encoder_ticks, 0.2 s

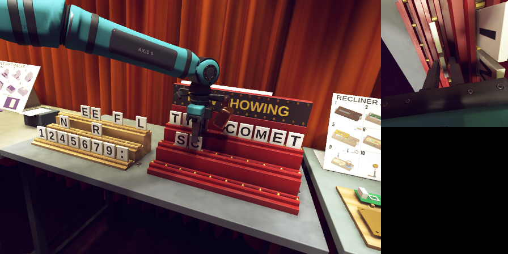R joints 55 4 98 0 77 46, 425 -527 130, 0 0 -100, 98 -20 0, 20. Camera -261 -570 400, 94 9 -32, 12 -99 9
2678,2099,3162,2047,2927,2576,20

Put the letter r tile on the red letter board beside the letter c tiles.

2678,2099,3153,2048,2937,2576,20
